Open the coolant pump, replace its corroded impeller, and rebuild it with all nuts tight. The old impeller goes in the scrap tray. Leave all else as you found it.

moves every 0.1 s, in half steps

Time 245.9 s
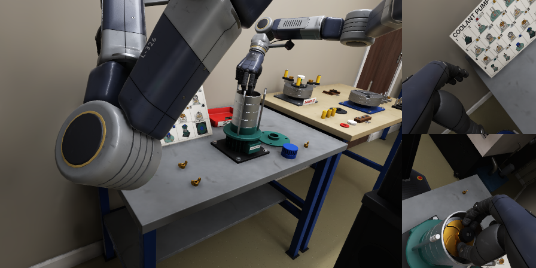C525 R546561480499600500460500408029t515525624i524569625m507569625r490540566l478539559e613499460 L456537401500600500541500409096t515512623i521394624m504394625r487393622l472396602e474537319

R501496497501442497500
R502498499502480499500
hold
hold
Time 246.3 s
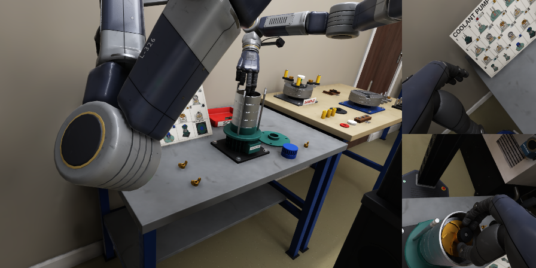C525 R545560480499600500486500401029t515524624i524569625m507569625r490540566l478539559e604497461 L456537401500600500541500409096t515512623i521394624m504394625r487393622l472396602e474537319

hold
Rt500499500
Rt500504500i500496500m500496500
R504498498500502500500
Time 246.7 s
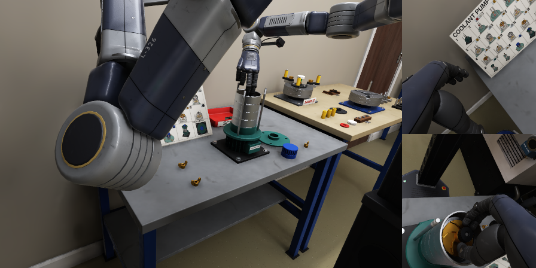C525 R545561480500600500485500401028t515525624i524568625m507568625r490540566l478539559e604497461 L456537401500600500541500409096t515512623i521394624m504394625r487393622l472396602e474537319

R504498498500504500500i500496500m500495500
R504498498500512500500t500498500i500496500m500496500e510496502
R504500498500548500500t500505499i500498499m499498499
R504500500500586500500t502518495i499493498m499493497r500500498l501500498e594518494
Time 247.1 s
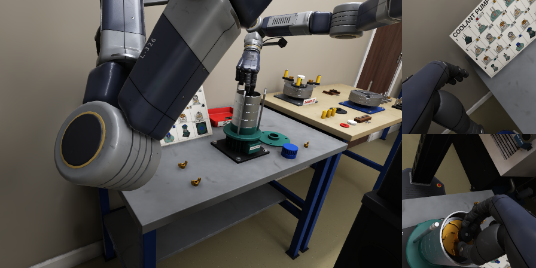C525 R546561480500600501469501405022t515527624i524563625m506563625r490540566l478539559e609497461 L456537401500600500541500409096t515512623i521394624m504394625r487393622l472396602e474537319

R507500501501604502500t503529490i498488496m499488494r500500497
R506498499501608502500t504529489i498486495m499486494r500500497l501500497e616524472
R505498497499608503500t505529488i497483494m500484493r500500497
R503498496499604503500m500484493r500500497l501500497e591504467
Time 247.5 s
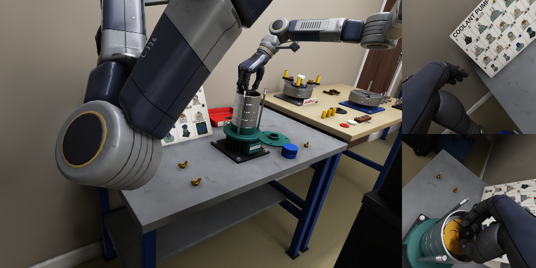C525 R546561481500600501410501456017t514531623i524563625m506563625r490540562l479539556e633502456 L456536401500600500541500409096t515512623i521394624m504394625r487393622l472396602e474536319

R503498496501592502500t505528489r500500497
R503498496500580500500r500500497l500500498e545474488
R503498496500574500500r500501497l500500498e530474493
R503498496500570500500
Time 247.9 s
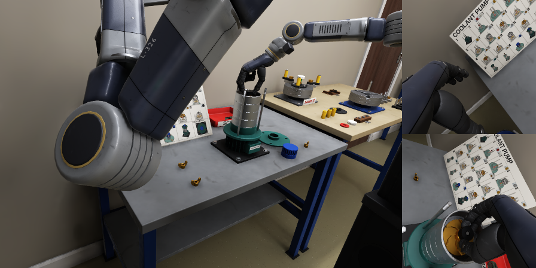C525 R546561480501600500402501518017t514531623i524563625m506563625r491540559l479539553e644498452 L456537401500600500541500409096t515512623i521394624m504394625r487393622l472396602e474537319

R502498495501568502500e507498496
R502498495501566502500r499501498l500501499
R502500495500572500500
R500498496500582500500
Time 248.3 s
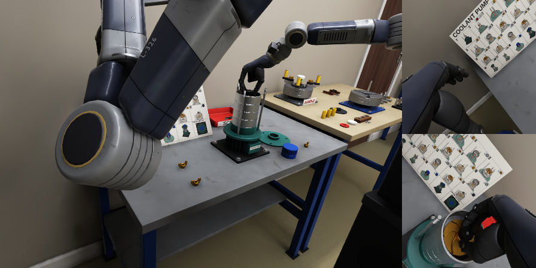C525 R546561480500600500423500564017t514532623i524564625m506563625r490541557l479540552e644501451 L456537401500600500541500409096t515512623i521394624m504394625r487393622l472396602e474537319

R500498496500590500500t506528488r500502499l500501499e446552505
R498498496500600500500
R498498496502608499500e400542516
R499498498502610499500
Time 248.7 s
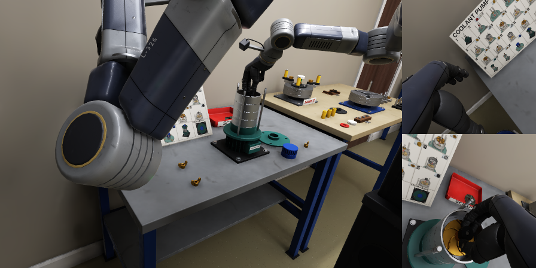C525 R546561480499600500487500599017t515531623i524564625m506563625r490543556l478541551e629512453 L456536401500600500541500409096t515512623i521394624m504394625r487393622l472396602e474537319

R499498498502608499500e386526507
R500498500500608500500
R500498500499596498500t503519493i498489496m500490496
R500498500501558497500t501505499i500498499m500498499e442504496
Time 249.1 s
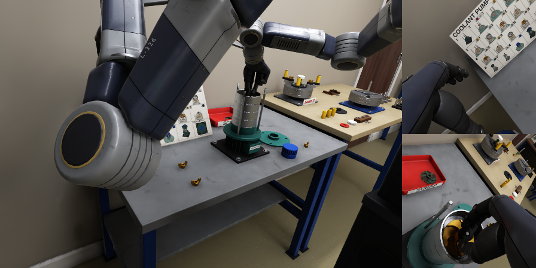C525 R546561480499600500560501580017t515530624i523563625m506562625r490543556l478541551e607517452 L456537401500600500541500409096t515512623i521394624m504394625r487393622l472396602e474537319

R500498500502522499500t500499500i500501500m500501500
R502498499500508500500t501498500i500503500m500502500
R502498499500490500500t501497500i500504500m500503500
R501498497500446500500t501497500m500503500
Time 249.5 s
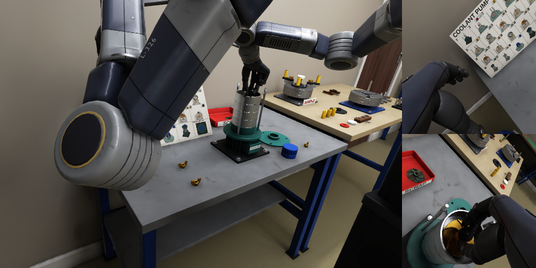C525 R546561480500600500565500576023t515528624i524566625m506565625r490543556l478541551e605517452 L456537401500600500541500409096t515512623i521394624m504394625r487393622l472396602e474537319

R501498497500408500500e585484508
R504500495502394499500
R505500497502390499500e612470499
R505498497500390500500m500501500r500499502l501498502
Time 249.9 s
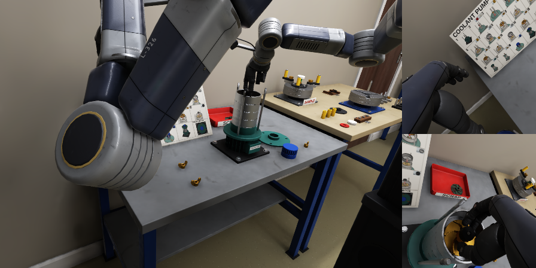C525 R545561480500600501506499600027t515525624i524568625m506567625r490543556l478541551e626512453 L456537401500600500541500409096t515512623i521394624m504394625r487393622l472396602e474537319

R504498498498392501500l501498503e599458487
R502498499498400501500r500498506l500499505e580442493
R504498498500406500500r500499503e557426502
R503498501501418502500l500500502
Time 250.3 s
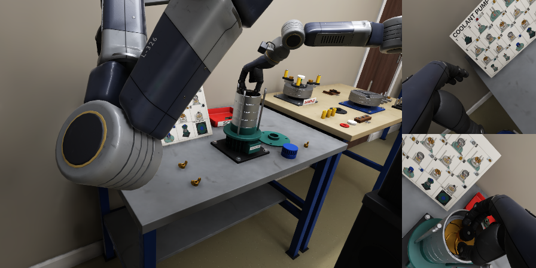C525 R546561479501600500427501568028t515525624i524568625m506569625r490541561l478539556e643500452 L456536401500600500541500409096t515512623i521394624m504394625r487393622l472396602e474536319

R503498501499430503500r500499503l501500502
R504498503499436503500
R502496504499436503500r500499503
R499496503500434500500r500500502l500500502
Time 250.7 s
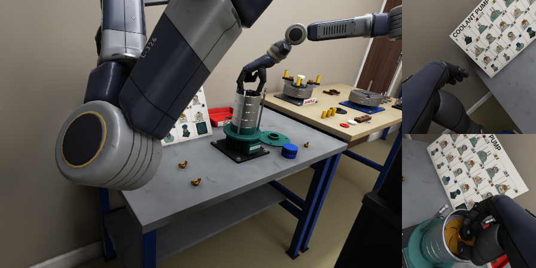C525 R547561480500600500403500524028t515525624i524568625m506569625r490540564l479539558e645494453 L456537401500600500541500409096t515512623i521394624m504394625r487393622l472396602e474537319

R499498498500432500500
R499498498500428500500e462554501
R500500500500414500500r500500501
R502502499500398500500
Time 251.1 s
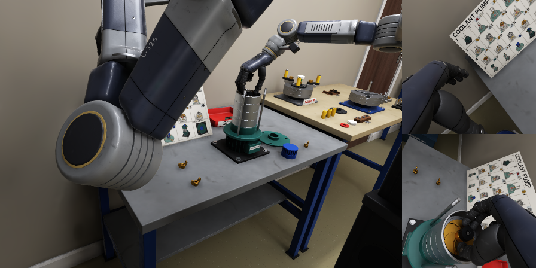C525 R546561480500600500405500468028t515525624i524568625m506569625r490540565l479539559e636503454 L456536401500600500541500409096t515512623i521394624m504394625r487393622l472396602e474537319

R499498498500390500500
R499498498502390499500e382472534
R499498498502390499500e376458526
R501496497502400499500
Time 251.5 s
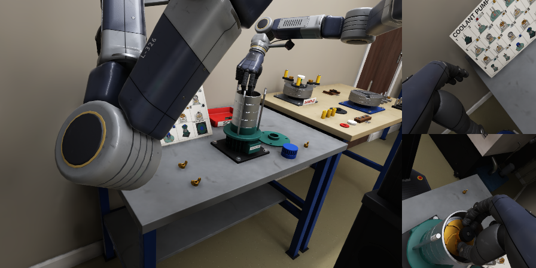C525 R546561480499600500450500413028t515525624i524568625m506569625r490540566l479539559e613498461 L456537401500600500541500409096t515512623i521394624m504394625r487393622l472396602e474537319

R501496497502440499500
hold
hold
hold
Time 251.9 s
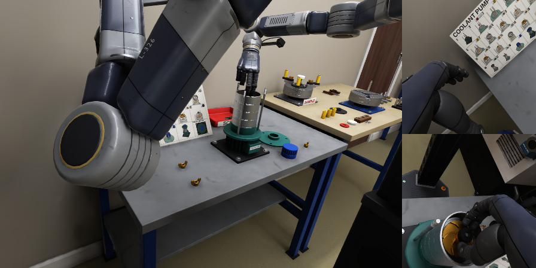C525 R546560480499600500485500401028t515525624i524568625m506569625r490540566l479539559e604496461 L456537401500600500541500409096t515512623i521394624m504394625r487393622l472396602e474537319

hold
Rt500499500
Rt500503500i500496500m500495500
hold
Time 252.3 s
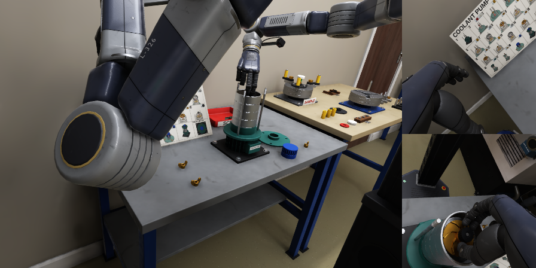C525 R546561480500600500485500401027t515525624i524567625m506567625r490540566l479539559e604496461 L456537401500600500541500409096t515512623i521394624m504394625r487393622l472396602e474537319

R502500499500502500500i500496500m500495500
R502500499500512500500t500498500i500496500m500497500
R504500498500548500500t501510498i499496499m500495498r500501499l500500499e551510498
R504500500500588500500t502523493i498491497m500490495r500500497l500500497
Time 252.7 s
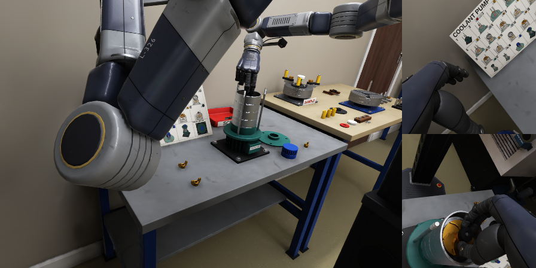C525 R546561480500600501469501405021t515527624i524563625m506563625r490540566l479539559e609497461 L456537401500600500541500409096t515512623i521394624m504394625r487393622l472396602e474537319

R505500502501606502500t504532488i497486495m500486493l501500497e616520485
R506498499501608502500t504529488i498486495r500500497
R505498497499606503500t504529488i498483494m499484493r500500497l501501498e605514468
R504498498499604503500m499483492r500500497l501501498
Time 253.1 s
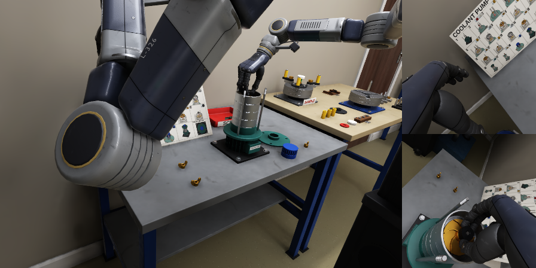C525 R546561481500600501410501456017t514531623i524563625m506563625r490540562l479539556e633501456 L456537401500600500541500409096t515512623i521394624m504394625r487393622l472396602e474537319

R503498496501592502500r500500497l500500498e567488477
R503498496501580502500r500500497l500500498
R503498496500574500500
R503498496500570500500t506529488r499501498l500501498e516482496
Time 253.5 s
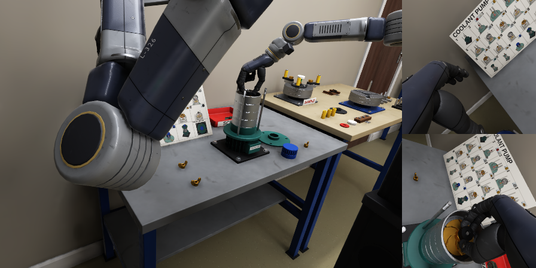C525 R546561480501600500402501518017t514531623i525563625m507563625r491540558l479540553e644496453 L456537401500600500541500409096t515512623i521394624m504394625r487393622l472396602e474537319

R502498495501566502500
R502498495501566502500
R502500495500572500500i496484494r500501499l500501499
R500498496500582500500
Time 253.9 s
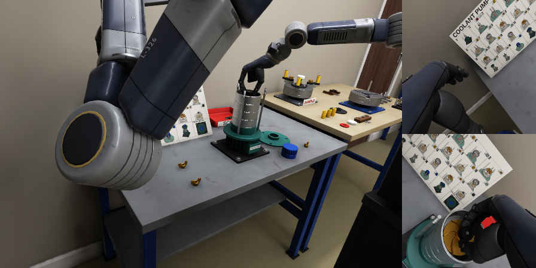C525 R546561480500600500419500558017t514531623i525563625m507563625r490541557l479541552e644500452 L456537401500600500541500409096t515512623i521394624m504394625r487393622l472396602e474537319

R500498496500592500500e446552505
R500498496500600500500r500502499
R498498496500606500500e402542515
R498498496502610499500
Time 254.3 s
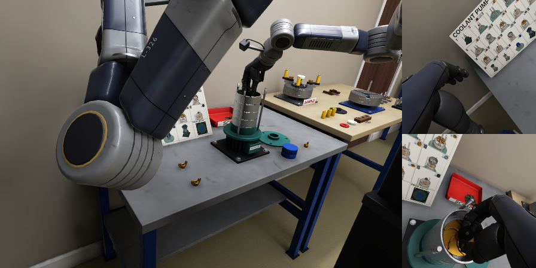C525 R546561480499600499486501599017t515531624i524563625m507563625r490543556l478542551e629511453 L456537401500600500541500409096t515512623i521394624m504394625r487393622l472396602e474537319

R499498498502610499500e385528508
R500498500502608499500
R500498500499596498500t504520494i498489497m499489496
R500498500499558498500t501505499i500498499m500498499
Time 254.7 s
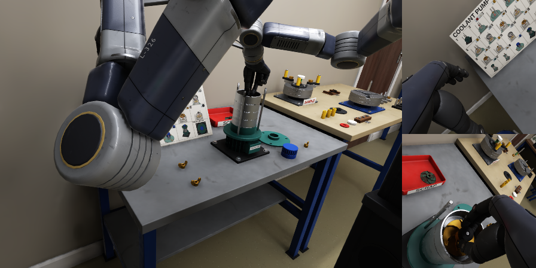C525 R546561480499600500554500584017t514531624i524563625m507562625r490543556l478542551e607517453 L456537401500600500541500409096t515512623i521394624m504394625r487393622l472396602e474537319

R500498500502522499500t500499500i500501500m500501500
R502498499502506499500t501498500i500503500m500502500
R502498499500490500500t501497500i500504500m500503500e507492505
R501498497500448500500t501497500i500504500m500503500e546486510
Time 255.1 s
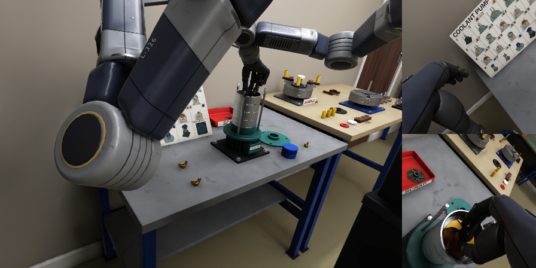C525 R546561480500600500566500576023t514527624i524566625m506566625r490543556l478542551e605516453 L456537401500600500541500409096t515512623i521394624m504394625r487393622l472396602e474537319

R501498497500408500500i500502500m500503500
R504500495500392500500e606478504
R507500496500390500500r500499501l500499501
R505498497500390500500r500499502l501498503e609466489
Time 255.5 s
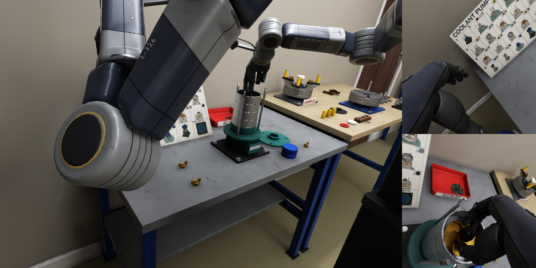C525 R546561480500600500496500600028t514525624i524568625m506569625r490543556l478541551e626512454 L456537401500600500541500409096t515512623i521394624m504394625r487393622l472396602e474537319

R504498498500392500500r500498506l501498505e597456488
R502498499500398500500i499501500r500499504l500499504
R502500499501406502500e556428500
R503498501499418503500r500500502l500500502
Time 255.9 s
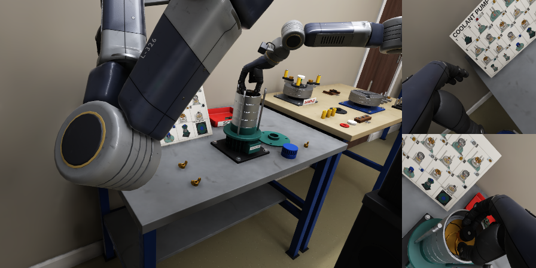C525 R546561480501600500433501574028t514525624i524569625m506569625r490541561l478539556e643500452 L456537401500600500541500409096t515512623i521394624m504394625r487393622l472396602e474537319

R504496503499430503500
R501498502501438502500r500500502l501500502
R501498502500438500500r500500502
R501498502500436500500r500500502l500500502
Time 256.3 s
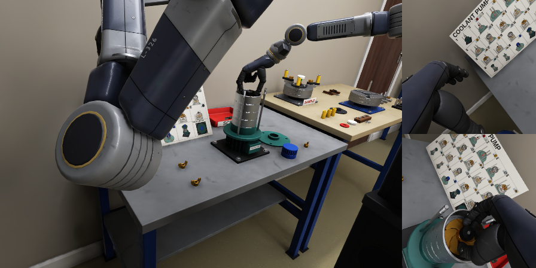C525 R546561480501600501405500531029t514525624i523569625m506569625r490541563l479539558e644492454 L456537401500600500541500409096t515512623i521394624m504394625r487393622l472396602e474537319

R500496500501434502500r500500502e481546498
R500498500500430500500l500500501
R502500499500418500500r500499501
R499500498500406500500
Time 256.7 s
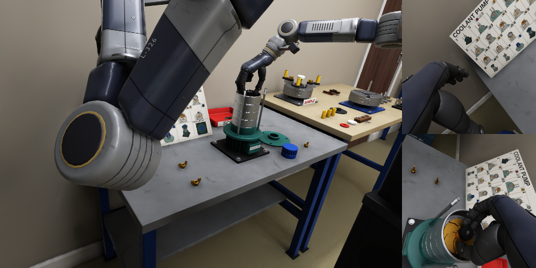C525 R546561481500600501404500471029t514525624i523569625m506569625r490541566l478539560e637500455 L456536401500600500541500409096t515512623i521394624m504394625r487393622l472396602e474537319

R499500498500398500500
R499498498500392500500e387484529
R499498498502390499500
R499498498502394499500e372468514
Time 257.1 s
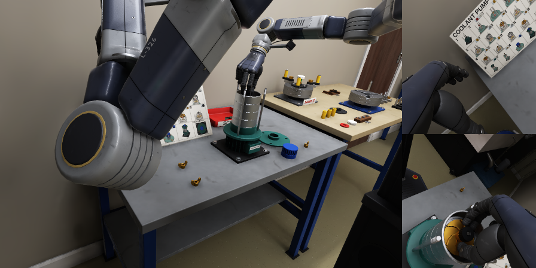C525 R546561480499600500454500411029t514525624i523569625m506569625r490540566l478539560e615499460 L456537401500600500541500409096t515512623i521394624m504394625r487393622l472396602e474537319

R501498497501428497500
R501496497501470497500
hold
hold
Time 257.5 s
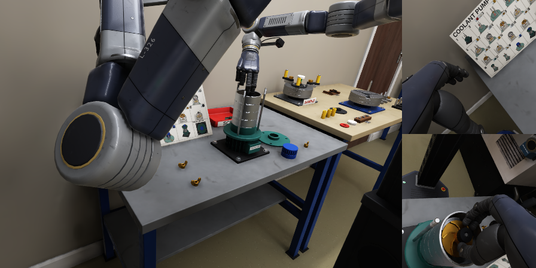C525 R545561480500600499486499401029t514525624i523569625m506569625r490540566l478539560e603496461 L456537401500600500541500409096t515512623i521394624m504394625r487393622l472396602e475537319

R504500500
hold
Rt501504500i500496500m500495500
R502500499503502501500
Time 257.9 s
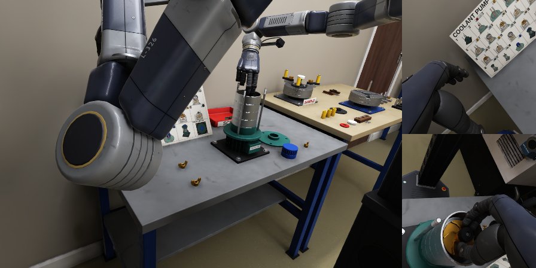C525 R546561480500600500485500401027t515526624i523568625m506568625r490540566l478539560e603496461 L456537401500600500541500409096t515512623i521394624m504394625r487393622l472396602e474537319

Rt500504500i500496500m500495500
R504498498500504500500t500498500i500496500m500496500
R504498498500522500500t501508498i500497499m500496498
R504500500500562500500t502521493i499492497m499490495r500500497l501500497
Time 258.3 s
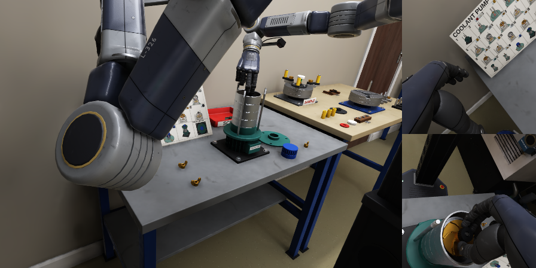C525 R546561480500600501478501402021t515527624i524564625m507563626r490540566l478539560e606496461 L456537401500600500541500409096t515512623i521394624m504394625r487393622l472396602e474537319

R505500502500594500500t504532487i498487495m499485492e603524490
R506498499499606503500i498486495r500500497e617518483
R506498499499608503500i498485495m499484493r500500497l501500498
R505498497500606500500r500500497l501500498
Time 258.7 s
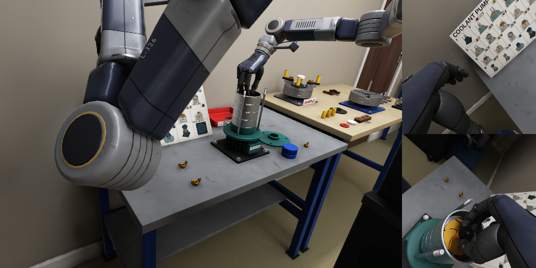C525 R546561481500600500417500444017t514531623i524563625m506563625r490540562l479539556e630501457 L456537401500600500541500409096t515512623i521394624m504394625r487393622l472396602e474537319

R503498496501600502500r500500497l500500498e582496471
R503498496501588502500r500500497l500500498
R503498496500578500500
R503498496500572500500i497484494m501485493r500501498l500501498e526478493
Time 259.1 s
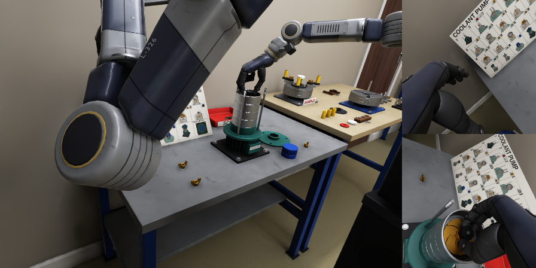C525 R546561480501600500400501509016t514532623i524564625m504562625r491540559l479539554e643498453 L456537401500600500541500409096t515512623i521394624m504394625r487393622l472396602e474537319

R503498496501568502500
R502498495501566502500
R502498495500566500500r499501499l500501499
R502500495500574500500
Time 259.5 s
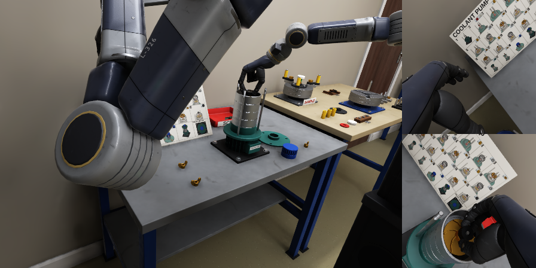C525 R546561480500600500417500556017t515532623i524564625m506562625r490541557l479541552e645498452 L456537401500600500541500409096t515512623i521394624m504394625r487393622l472396602e474537319

R500498496500586500500
R498498496500594500500r500501499l500501499e437554508
R498498496502602499500
R498498496502608499500e396540516
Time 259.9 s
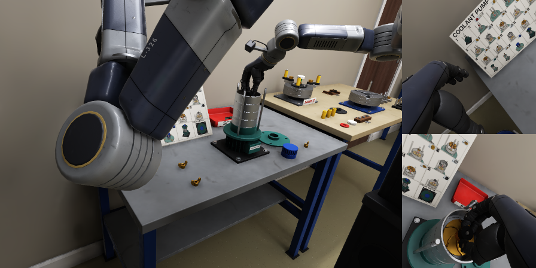C525 R546561480499600500472500596017t515531623i524564625m506562625r490542556l478542551e633510452 L456536401500600500541500409096t515512623i521394624m504394625r487393622l472396602e474537319

R497498499499610498500
R497498499499608498500e385526503
R500498500502608499500
R500498500502586499500t503515496i498492498m500492497
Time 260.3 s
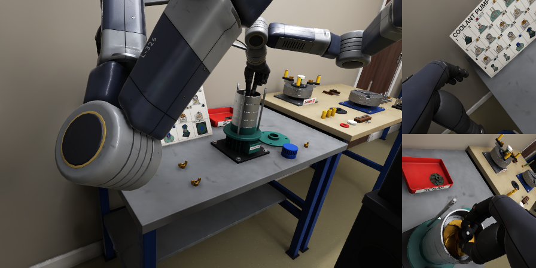C525 R546561480499600500551500586017t514531623i524563625m506562625r490542556l478542551e610516453 L456536401500600500541500409096t515512623i521394624m504394625r487393622l472396602e474536319

R500498500499544498500t501500500i500501500m500499500
R503498501499514498500t500499500i500502500m500501500e484494504
R502498499500506500500t501498500i500503500m500502500
R502498499500480500500t501497500i500504500m500504500
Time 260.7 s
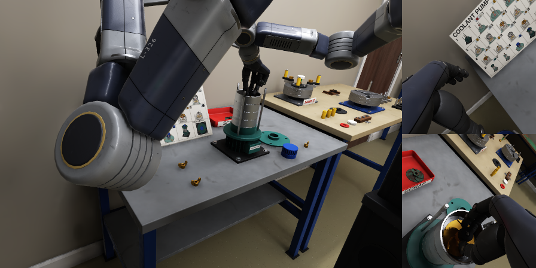C525 R546561480499600500568500573022t513528624i524565625m506564625r490542556l478542551e604517453 L456537401500600500541500409096t515512623i521394624m504394625r487393622l472396602e474537319

R499498498500432500500i500503500e558490508
R503498496502400499500i501500500
R507498496502392499500i500499500m500501500e606474501
R505500497500390500500r500499502l500499501e610466495
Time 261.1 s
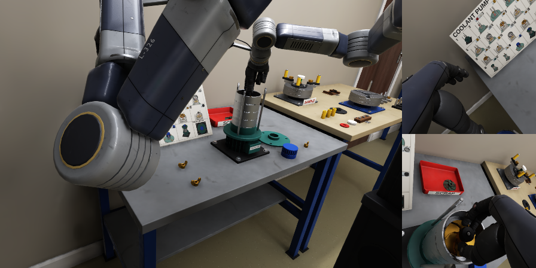C525 R545561480500600501511499599026t514526624i525567625m506567625r490542556l478542551e622513454 L456537401500600500541500409096t515512623i521394624m504394625r487393622l472396602e474537319

R504500498500390500500i499501500r500498506l501498505
R504500498500394500500t501499501m500501500r500499506l500499504e593456488
R503498496500400500500l501498504e571440495
R504498498498408501500r500500502l501498503e549424504
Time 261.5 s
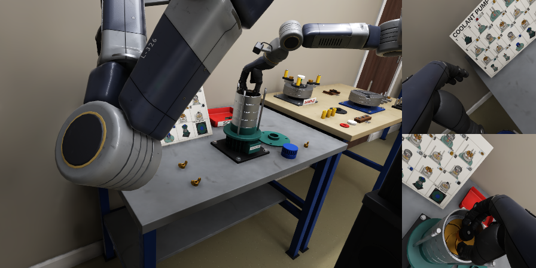C525 R546561480501600501436500577028t515525624i524568625m506569625r490540562l478540556e641503452 L456536401500600500541500409096t515512623i521394624m504394625r487393622l472396602e474537319

R503498501499422503500i500501501r500500502l501499504
R502498504499434503500r500500502l500500502
R502498504500438500500r500500502
R501496502500438500500r500500502l500500501
